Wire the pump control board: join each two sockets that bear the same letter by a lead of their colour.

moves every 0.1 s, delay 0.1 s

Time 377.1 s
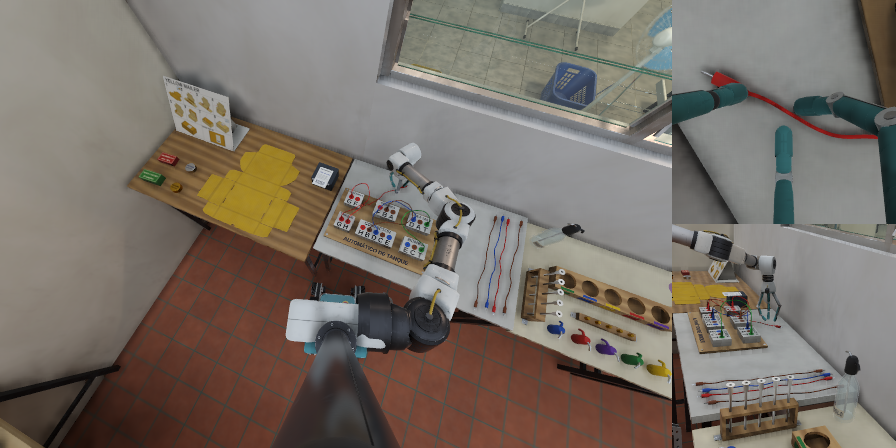C569 R579779415505600502404505471035t500459699i514508699m486508699e595679326

hold
R499498498
hold
hold
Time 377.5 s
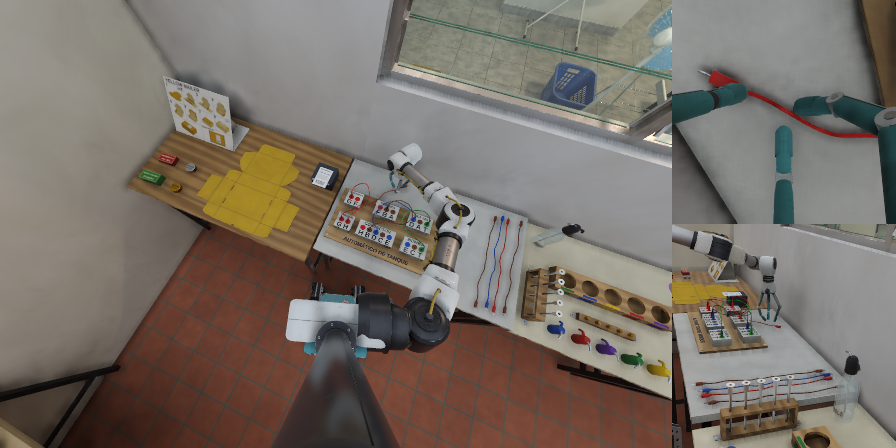C569 R579779415504600502404504471035t500459699i514508699m486508699e595679326

R499486499
R499473499
R499455499
R499443499e512474500
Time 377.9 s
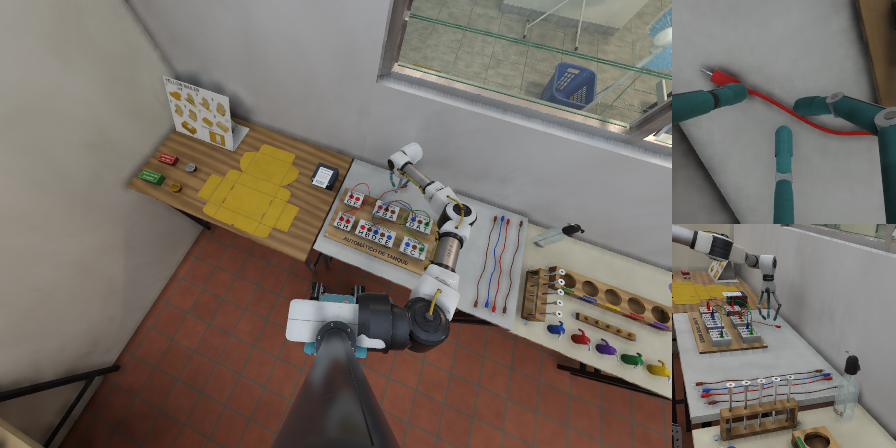C569 R579776415504600502404504471035t500459699i514508699m486508699e596678326

R499434499e512469501
R498430499
R498428498
R499427498
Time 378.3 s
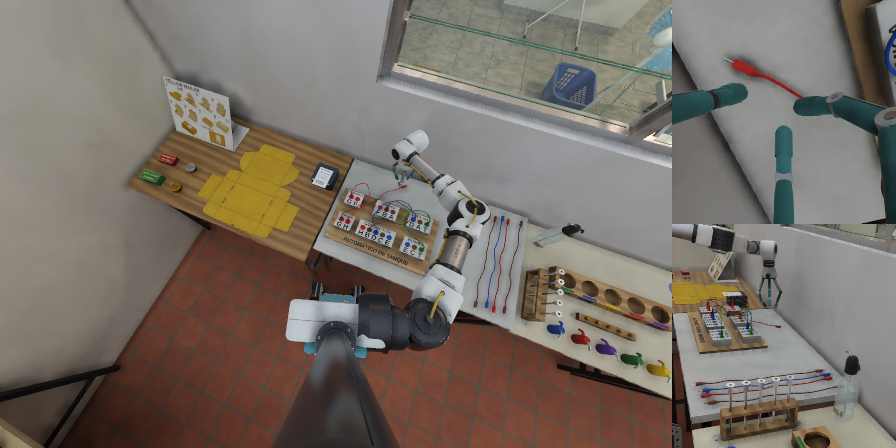C569 R579757415504600502404504471035t500459699i514508699m486508699e601669325

R499427498
R499427499e501468503
R498427499
R499427499
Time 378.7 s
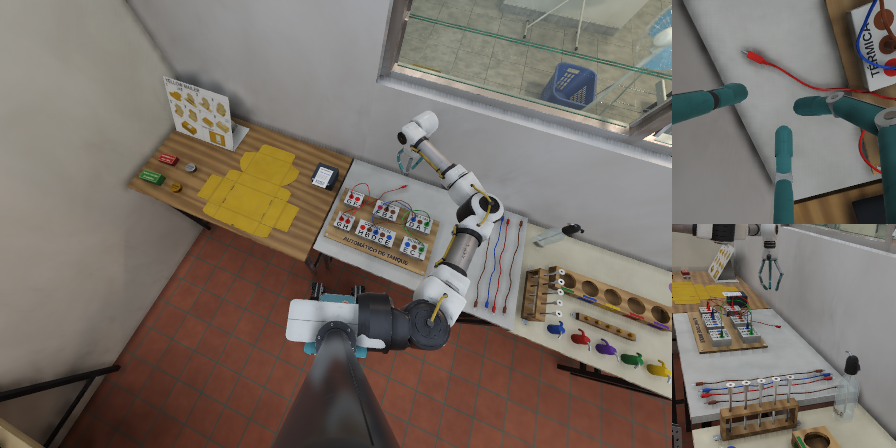C569 R578734415504600502404504471035t500459699i514508699m486508699e604659325

R498431498
R499438498
R498457499
hold
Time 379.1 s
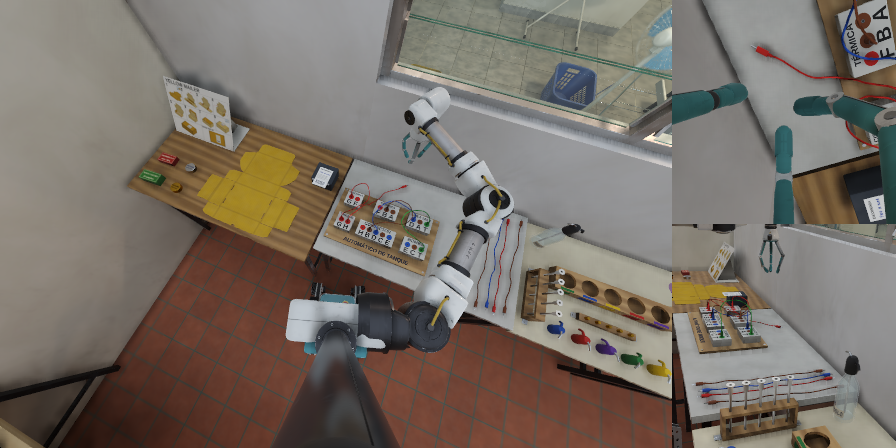C569 R578711415504600502404504471035t500459699i514508699m486508699e603649325

R498491499
hold
hold
hold
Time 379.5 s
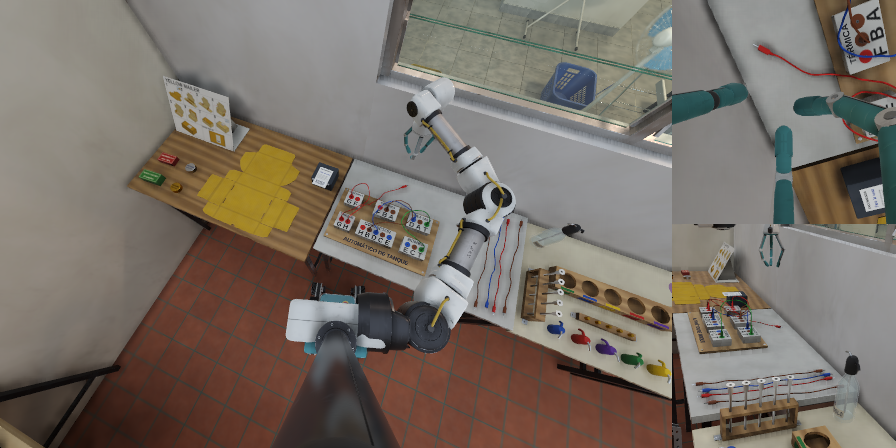C569 R578706415504600502404504471035t500459699i514508699m486508699e602646326

R499502499e498512502
R499510499
R499520499e495544505
R499528499e495555506
R499531498499500500500e494559506
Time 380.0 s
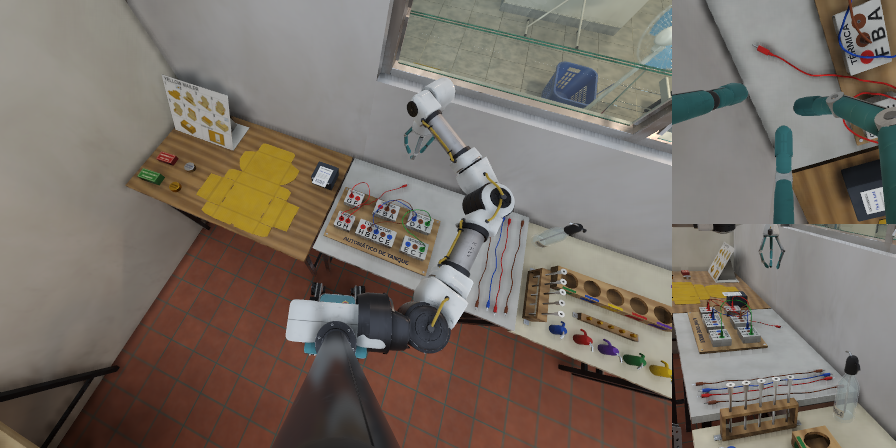C569 R578706415504600502404504471035t500459699i514508699m486508699e602648326

R500530498e495552505
R499529498e495549505
R498529498e495548504
R498525499e496542504
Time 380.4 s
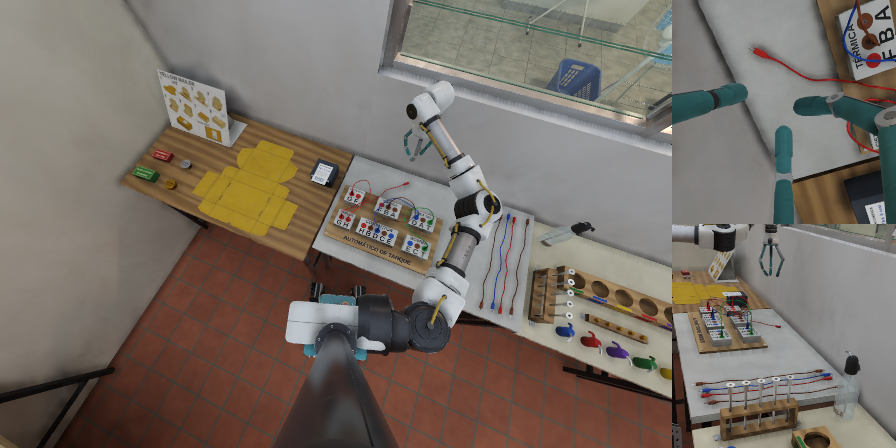C569 R578708413504600501404504471035t500459699i514508699m486508699e601658326

R499524499e496541504
R499521499e496540505
R499516498e495538505
R499507499e494526505
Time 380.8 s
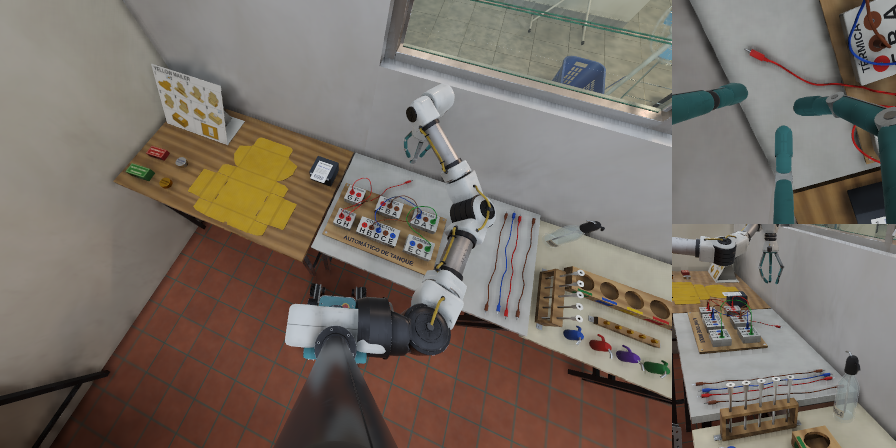C569 R578708410504600501404504471035t500459699i514508699m486508699e599663324

hold
hold
hold
hold
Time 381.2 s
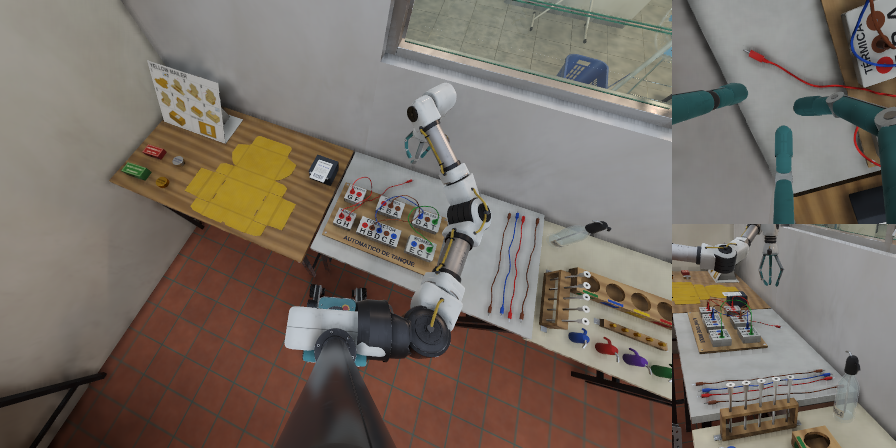C569 R578706408504600501404504471035t500459699i514508699m486508699e598665324

hold
R500508500e503500498
R503519501e507501495
R506533503501499500500e511501493
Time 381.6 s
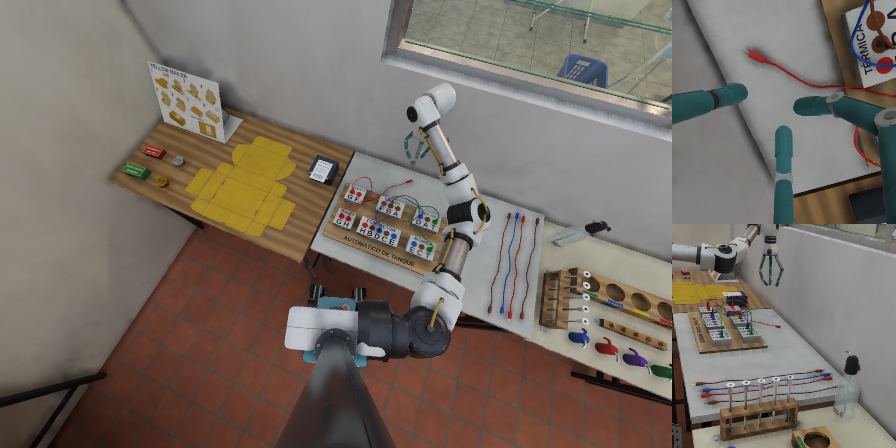C569 R578707408504600501404504471035t500459699i514508699m486508699e598665324

R509543504501498500500e509506494
R510551504500497500500e505513494
R511557505500497500500e501519495
R511560506500496500500e497524496
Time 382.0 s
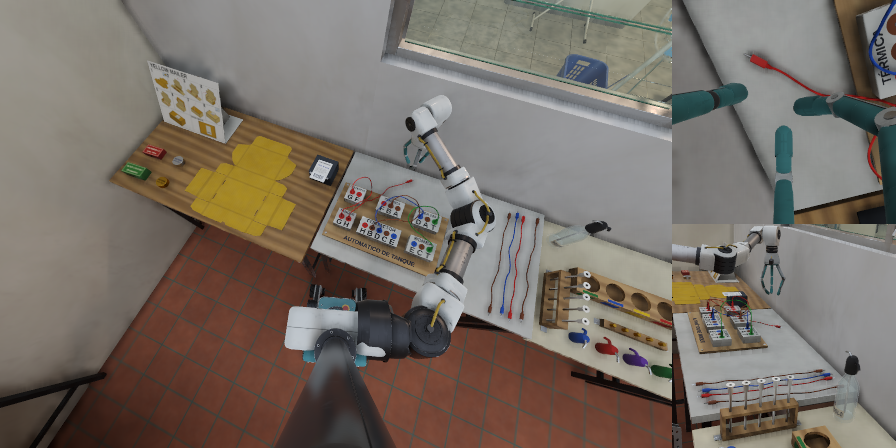C569 R581719410504600501405504469035t500459699i514508699m486508699e601666321

R512560506501496500500e495525498
R511557505e493524499
R510553505501497499500
R508545504
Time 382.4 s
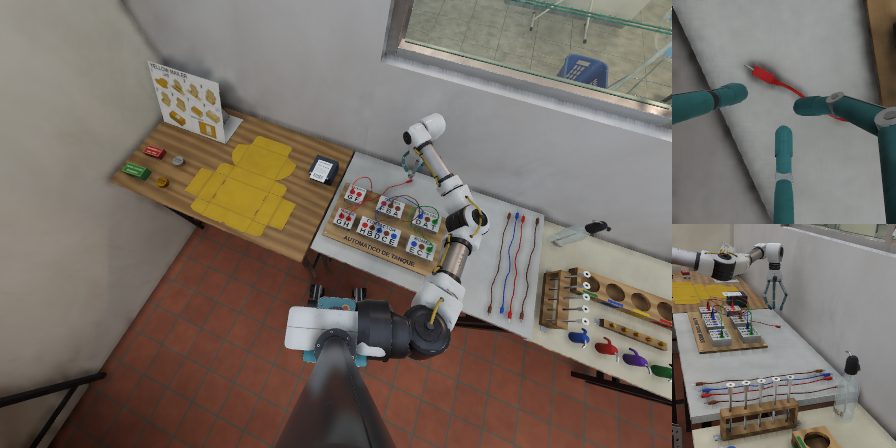C569 R585740412503600501406504466035t500459699i514508699m486508699e600673320

R507536503
R504522501
R502510500
hold
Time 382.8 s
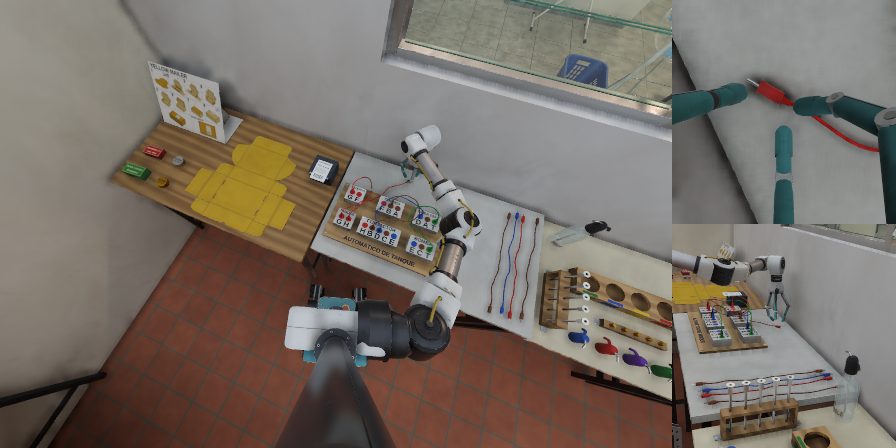C569 R588753414504600502407504464035t500459699i514508699m486508699e597679320

hold
hold
hold
R499504499
R499510499500501501500
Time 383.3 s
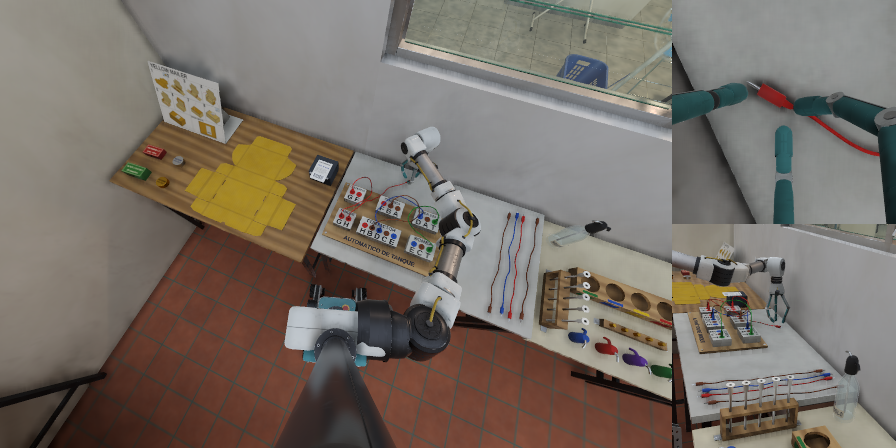C569 R588754414504600502407505464035t500459699i514508699m486508699e597679321

R499514499
R499515499
R499512499500501500500
R499510499
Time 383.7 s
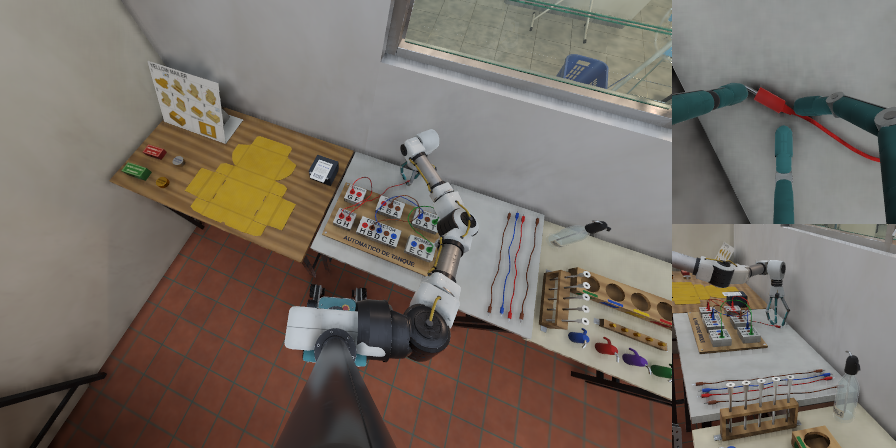C569 R588759414503600502407504465035t500459699i514508699m486508699e596681321

hold
R499502498t500501500
hold
Rt500502500
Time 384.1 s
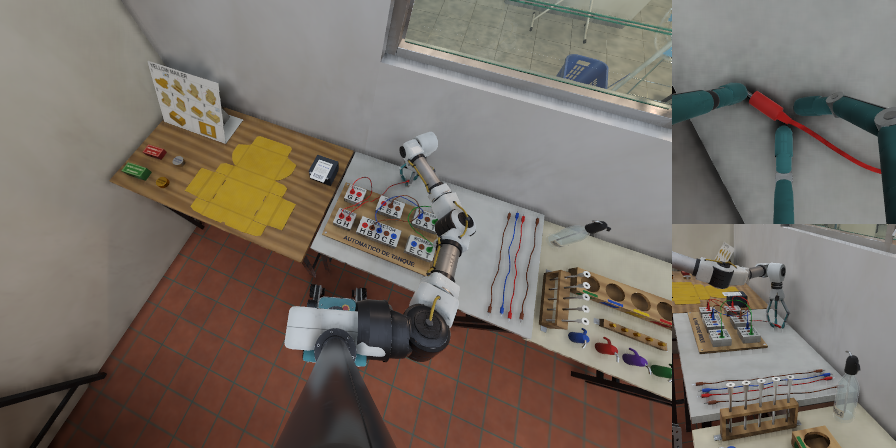C569 R588762414503600502406504465035t500459699i514508699m486508699e595682321

hold
Rt500502500
Rt500502501
Rt500501501
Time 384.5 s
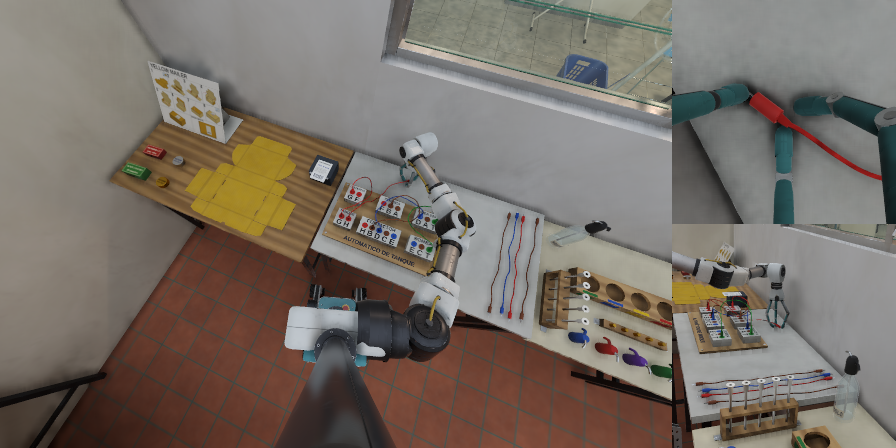C569 R588762414503600502406504465034t500461700i514508699m486508699e595682321

Rt500500501i497498501m503498501
Rt500499499
Rt500498499i497498501m503498501
Rt500498499i496498500m504498500
Rt500499499i496498500m505498500
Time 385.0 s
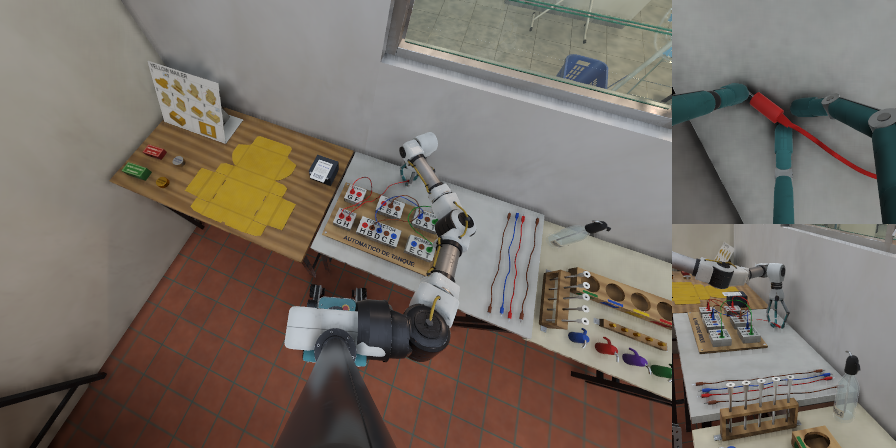C569 R588762414504600502406504465031t500460699i511506700m489506700e595682321

Ri496498500m505498499
Rt500501500i496498500m506498499
Ri495497499m504498499
Rt500501501i495497499m501499500
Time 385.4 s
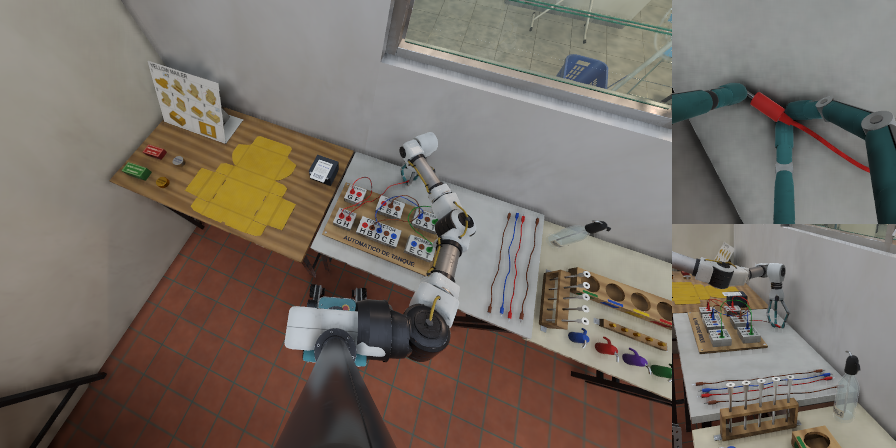C569 R588762414503600502406504465024t500459699i507504700m495503700e595682321

Ri496498498m499500500
Ri498499498
Rt500501500i500500499
Ri501501500
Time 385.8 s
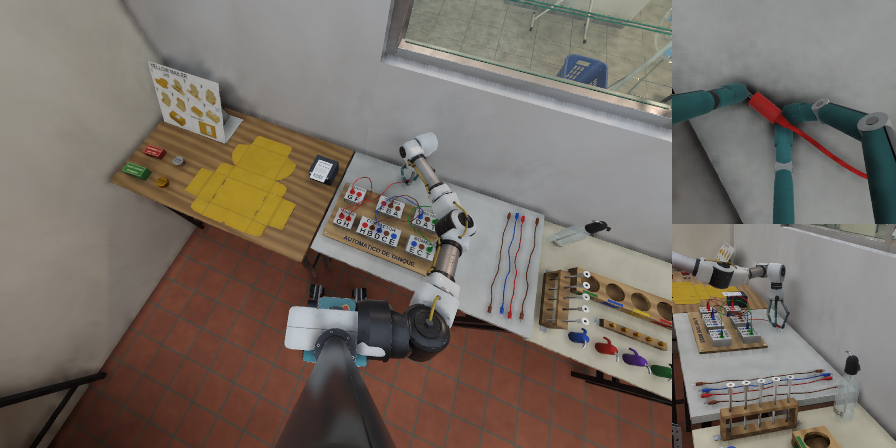C569 R588762414503600502406504465021t500459700i504502699m494503700e595682321

Rt500502500i501501501
hold
hold
R499498499502500493500
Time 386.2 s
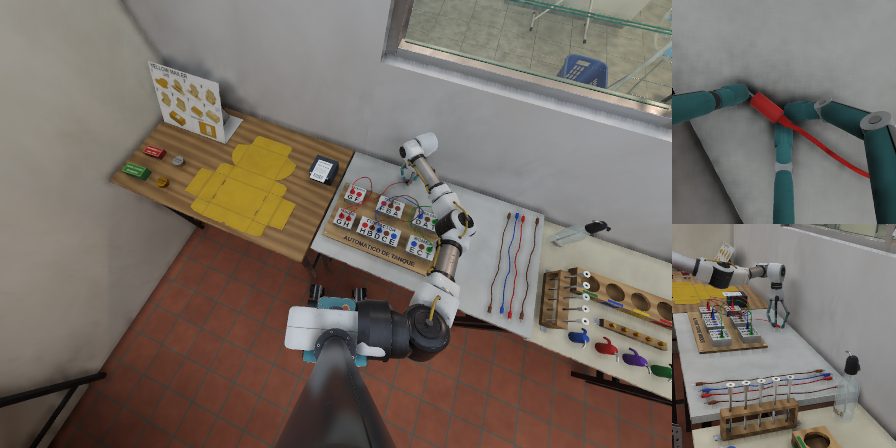C569 R588762414503600502406504465022t500461700i506503700m494503700e595682321

R499498499504500487500t500499500
R499497499506500482500
R500497499508500480500i500499499
R500498499508500479500
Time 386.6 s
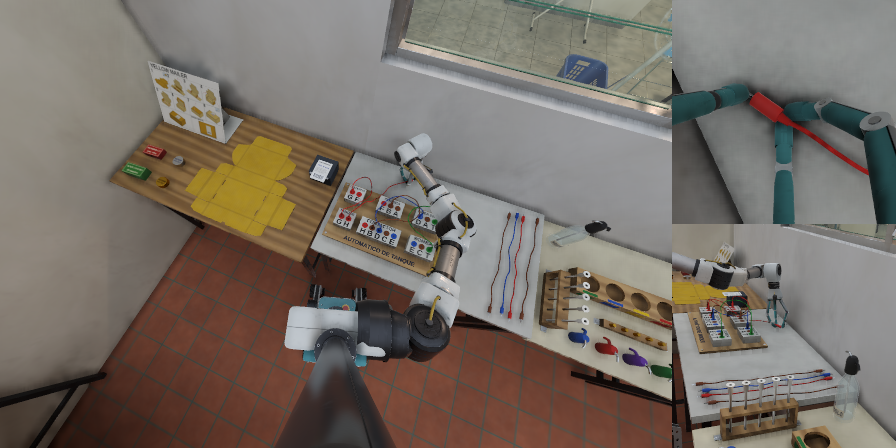C569 R589762414514599505407515466022t500460700i506504700m494503700e596683320

R499498499508500480500
R498498499505500486500
R498498499503500492500
hold
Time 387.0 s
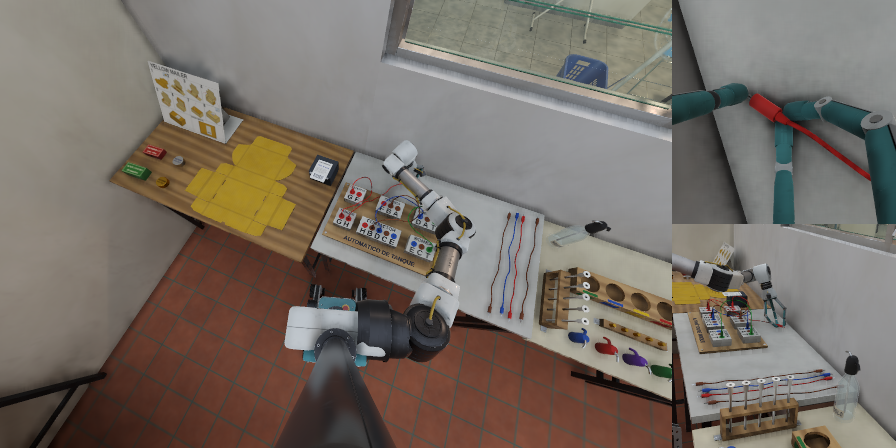C569 R591761415535593513413538468023t500460700i506503699m494503700e596685319

hold
hold
Rt500506500
Rt500502502
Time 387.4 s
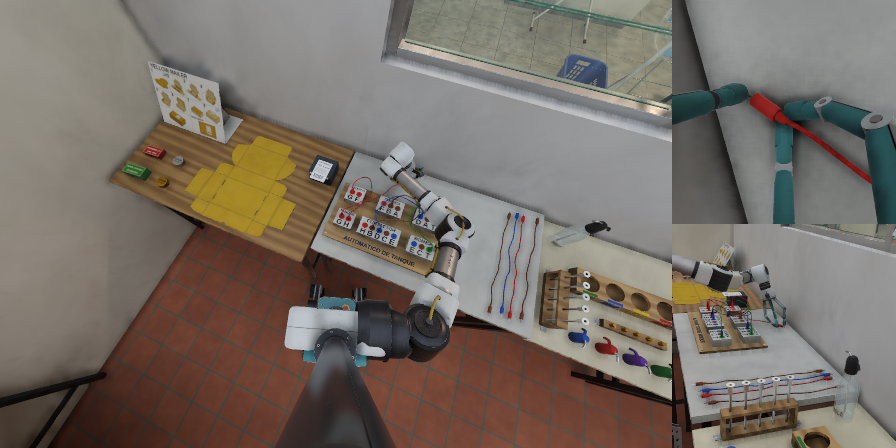C569 R591761415538591514414540468023t500460700i506503699m494503700e596686319

Rt500502502
Rt500504501
Rt500506500
Rt500507500
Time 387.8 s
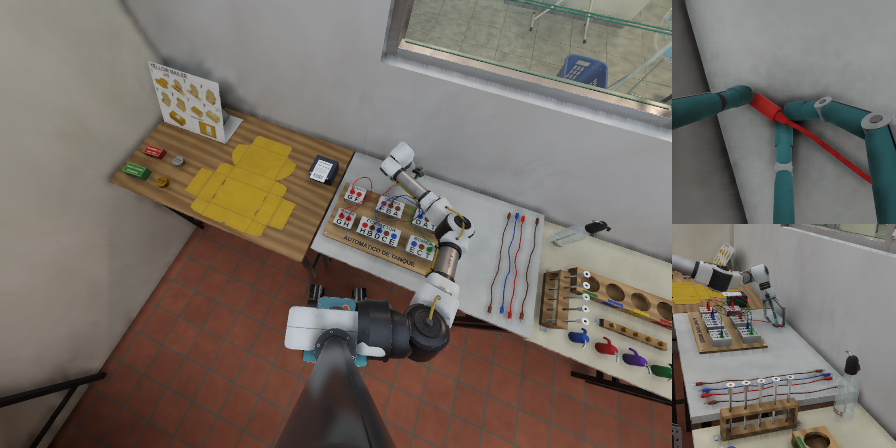C569 R591761415538591514414540468019t500466701i506503699m494503700e596686319

Rt500506500
Rt500506500
Rt500506500
Rt500506499
